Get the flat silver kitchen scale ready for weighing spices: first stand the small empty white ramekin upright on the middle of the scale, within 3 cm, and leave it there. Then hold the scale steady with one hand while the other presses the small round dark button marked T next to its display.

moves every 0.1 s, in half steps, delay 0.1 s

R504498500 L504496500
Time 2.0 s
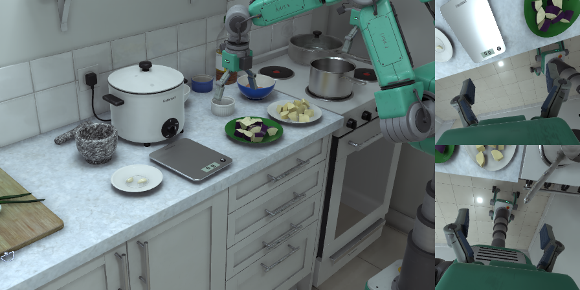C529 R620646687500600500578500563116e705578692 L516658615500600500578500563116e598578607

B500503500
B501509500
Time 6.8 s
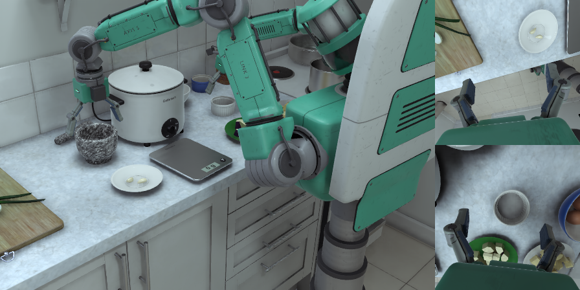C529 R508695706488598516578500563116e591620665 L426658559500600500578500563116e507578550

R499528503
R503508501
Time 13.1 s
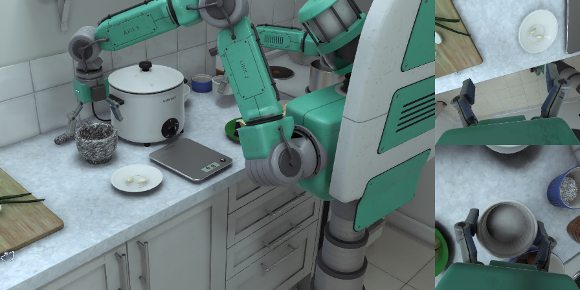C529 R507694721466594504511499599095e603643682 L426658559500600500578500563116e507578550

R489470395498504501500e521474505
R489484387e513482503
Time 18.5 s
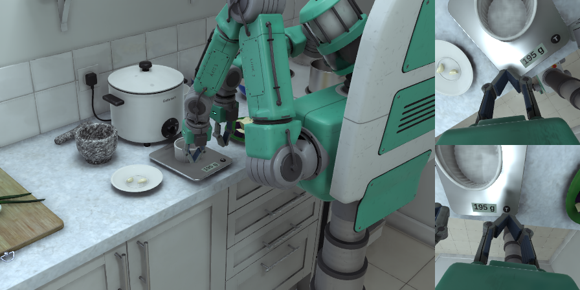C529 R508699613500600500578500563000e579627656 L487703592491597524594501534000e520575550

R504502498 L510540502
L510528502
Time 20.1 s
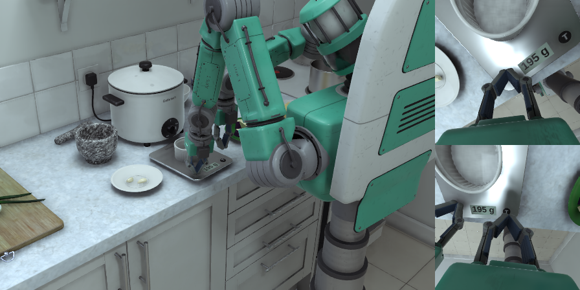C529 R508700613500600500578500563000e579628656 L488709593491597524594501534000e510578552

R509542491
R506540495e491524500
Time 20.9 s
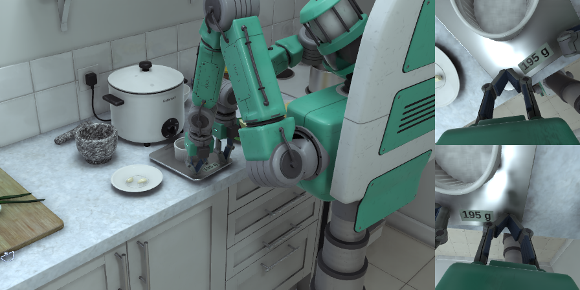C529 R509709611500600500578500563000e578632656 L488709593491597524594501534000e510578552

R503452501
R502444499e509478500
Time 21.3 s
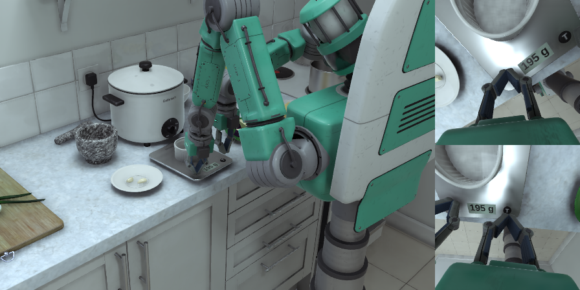C529 R509701611500600500578500563000e579628656 L488709593491597524594501534000e510578552

hold
R502498499
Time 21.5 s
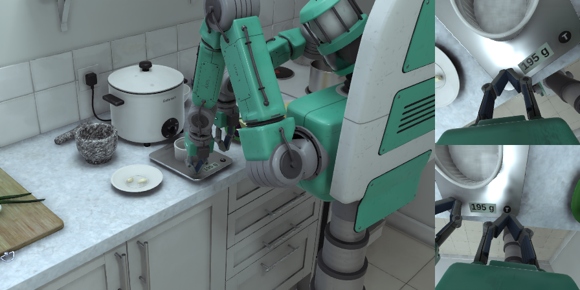C529 R509700611500600500578500563000e579628656 L488709593491597524594501534000e510578552

R504494500
R513484504
R526470511500500500540
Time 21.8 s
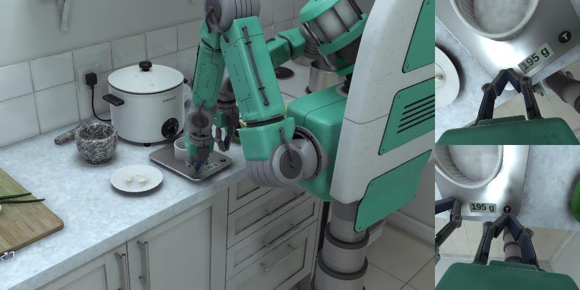C529 R509700611500600500578500563000e580627656 L488709593491597524594501534000e510578552

R540452517500500500540
R550438524500500500540e543466532 L504504503
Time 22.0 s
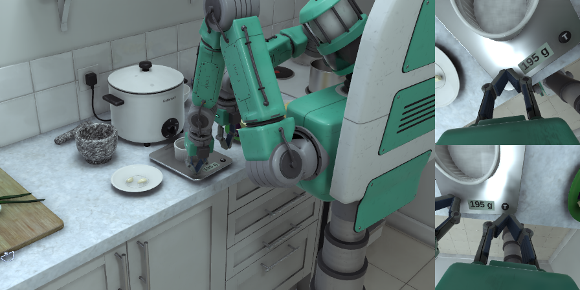C529 R512697613500600500578500563000e583624658 L488709593491597524594500534000e510578552

R556432525500500500540e550468535 L504488503
R555434524499500498540 L503470501502500499540
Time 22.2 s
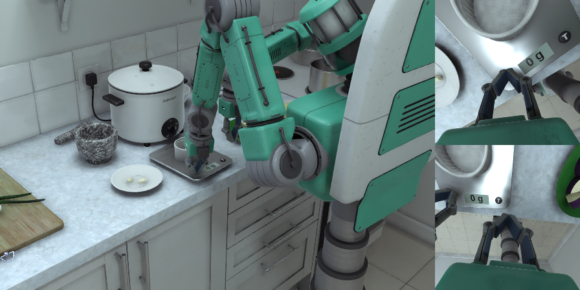C529 R517690615500600500578500563002e589620662 L488709593491597524594501534000e511578552

R548446518499500498540 L501452497502500499540
R535460511500500500540 L500444491500500500540
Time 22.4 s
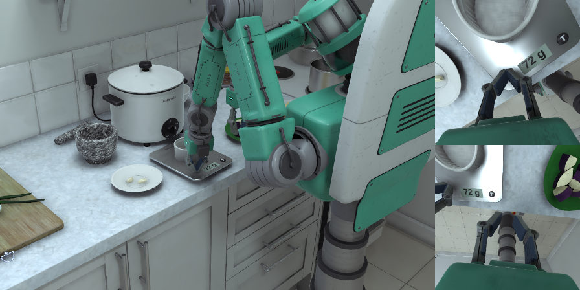C529 R522684618500600500578500563049e593616665 L488706593491597525594500534000e516575550

R518478504500500500540 L494444485498500501540
R508492503502500499540 L487448480500500500540e557484484
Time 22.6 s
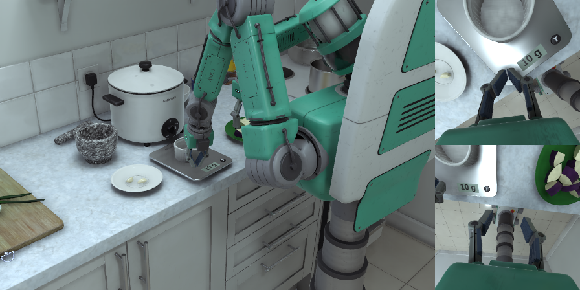C529 R525681619500600500578500563076e596615665 L488700592491597524594500534026e524573548

R502498499501500497527 L481450472500500500540e543486478
L476448463500500500540e535486471
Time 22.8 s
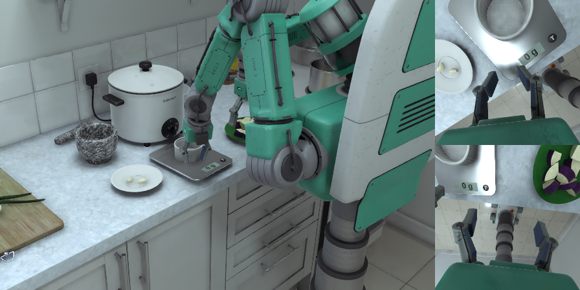C529 R526680619500600500578500563108e595615665 L486695590491597525594500534040e528571545

L472446454498500501540e546492485
L468446451498500501540e580510529
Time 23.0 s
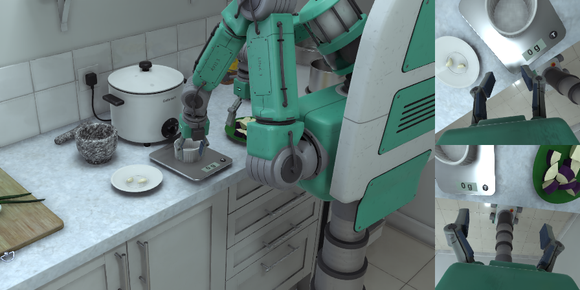C529 R525680619501600500578499563116e595615665 L483690586491597525594500534076e533570542

L474452462500500500533e578518547
L483462475e552518541
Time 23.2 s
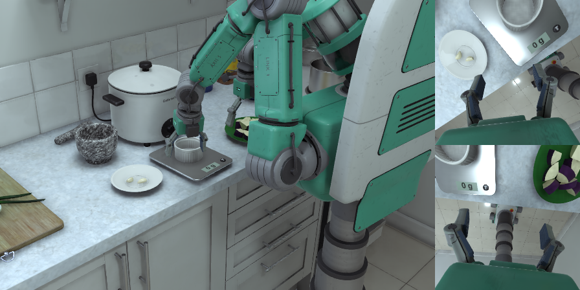C529 R525680618501600500578499563116e595615665 L480685580491597524594500534107e542572547

L493480486e520510521
Le504504512
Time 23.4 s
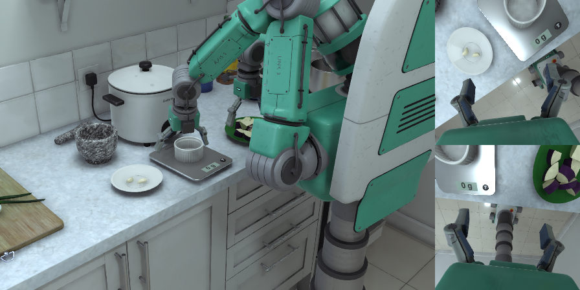C529 R526680619501600500578499563116e595615665 L478681578491597525594500534116e545573549

L502498499
hold
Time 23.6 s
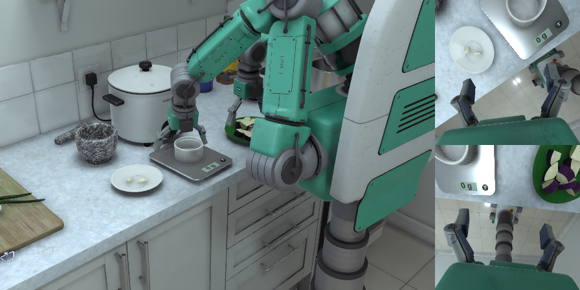C529 R526680619501600500578499563116e595615665 L478681578491597524594500534116e545573549

hold
hold
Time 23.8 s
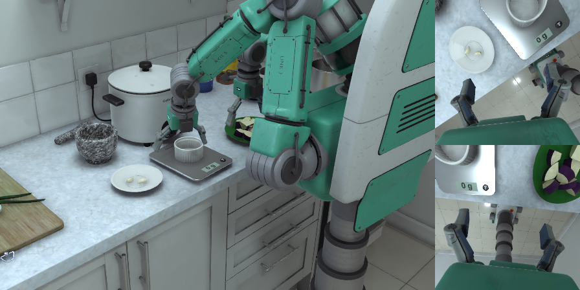C529 R525680619501600500578499563116e595615665 L478681578491597524594500534116e545573549

hold
hold
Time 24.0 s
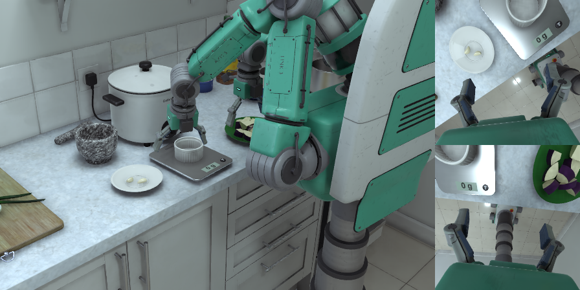C529 R526680619501600500578499563116e595615665 L478681578491597524594500534116e545573549

hold
hold
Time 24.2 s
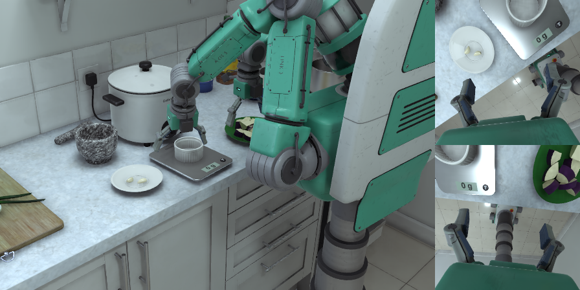C529 R525680618501600500578499563116e595615665 L478681578491597524594500534116e545573549

hold
hold
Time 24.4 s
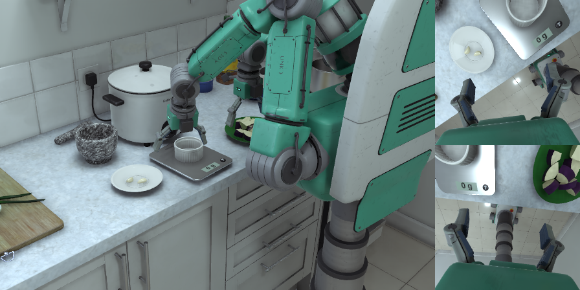C529 R525680619501600500578499563116e595615665 L478681578491597524594500534116e545573549

done
